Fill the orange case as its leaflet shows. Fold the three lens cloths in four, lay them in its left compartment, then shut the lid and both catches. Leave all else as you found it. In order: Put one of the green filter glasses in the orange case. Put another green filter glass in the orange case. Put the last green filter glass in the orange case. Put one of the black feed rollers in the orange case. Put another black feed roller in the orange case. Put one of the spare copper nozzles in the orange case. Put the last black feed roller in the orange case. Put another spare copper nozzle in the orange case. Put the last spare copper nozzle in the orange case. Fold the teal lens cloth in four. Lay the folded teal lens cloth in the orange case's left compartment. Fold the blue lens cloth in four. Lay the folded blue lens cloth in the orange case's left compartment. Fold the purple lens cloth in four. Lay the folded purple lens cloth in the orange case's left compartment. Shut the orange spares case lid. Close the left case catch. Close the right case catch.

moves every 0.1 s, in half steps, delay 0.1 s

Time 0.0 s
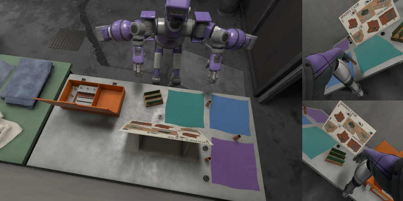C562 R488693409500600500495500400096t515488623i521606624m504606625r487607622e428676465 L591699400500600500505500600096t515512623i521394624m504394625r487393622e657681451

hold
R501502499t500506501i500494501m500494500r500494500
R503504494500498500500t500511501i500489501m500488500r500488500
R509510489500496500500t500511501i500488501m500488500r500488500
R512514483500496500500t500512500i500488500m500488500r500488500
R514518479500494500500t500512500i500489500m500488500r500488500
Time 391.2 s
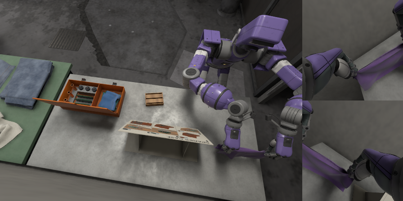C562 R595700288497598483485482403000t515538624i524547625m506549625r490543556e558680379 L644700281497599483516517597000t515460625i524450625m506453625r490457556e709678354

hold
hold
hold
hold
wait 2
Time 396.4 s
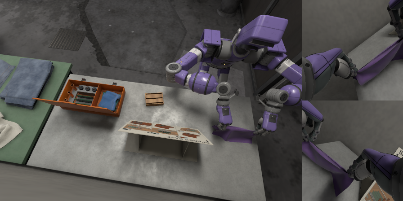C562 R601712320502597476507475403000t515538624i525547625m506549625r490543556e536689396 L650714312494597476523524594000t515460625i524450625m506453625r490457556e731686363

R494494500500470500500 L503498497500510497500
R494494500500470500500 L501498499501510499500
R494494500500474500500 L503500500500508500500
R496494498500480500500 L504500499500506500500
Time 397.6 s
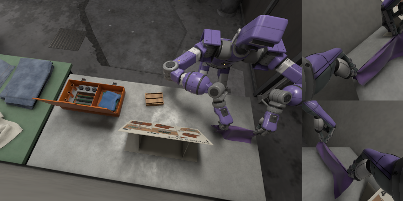C562 R601710320509597477534475409000t515539624i525548625m506549625r490543556e533689400 L649714312492597477532524592000t515460625i524450625m506453625r490457556e734686365

hold
R496500498 L504500496
R496500496 L503500494 B498500500
R495500491 L502500490 B496500500
R493498490 L502500487 B494500500
R492498486 L502500485 B492500500
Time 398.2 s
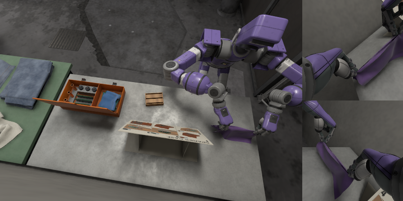C562 R601710320509597477534475409000t515539624i525548625m506549625r490543556e533690400 L649714312492597477532524592000t515460625i524450625m506453625r490457556e734686365

R492500480 L501502480 B491500500
R492500477 L499500479 B489500500
R493498474 L498500472e489494494 B487500501
R491498473 L498500472 B486499501
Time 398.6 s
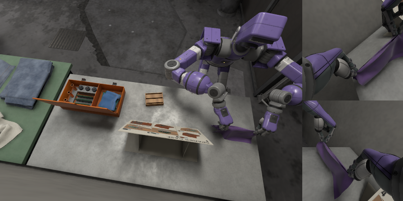C562 R601710319509597477534476409000t515539624i525548625m506549625r490543556e535690402 L649714312492597477532524592000t515460625i525450625m506453625r490457556e733686368

R490498471 L498500472 B486499500
R489500467 L497502467 B485500500
R490500468 L497502465 B484500500
R493498469 L500500465 B483500501
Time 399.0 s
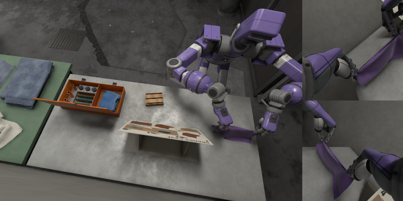C562 R601710320509597477534476409000t515539624i525548625m506549625r490543556e538690406 L649714312492597477531524592000t515460625i525450625m506453625r490457556e731686372

R489498467 L497500467499502499500 B483500501
R489498467 L497500467 B484499500
R490498466 L497502465 B484499500
R490498468 L497502467 B485500500
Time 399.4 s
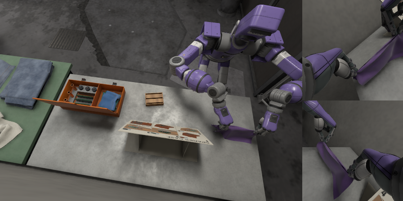C562 R601710320509597477535476409000t515539624i525548625m506549625r490543556e543690409 L650714312493597477532524592000t515460625i525450625m506453625r490457556e729686378

R490498471 L500502470 B486500500
R491498473 L500502470 B487500500
R491498476 L500500473e486492494 B488500501
R491500478 L500500476 B489500501
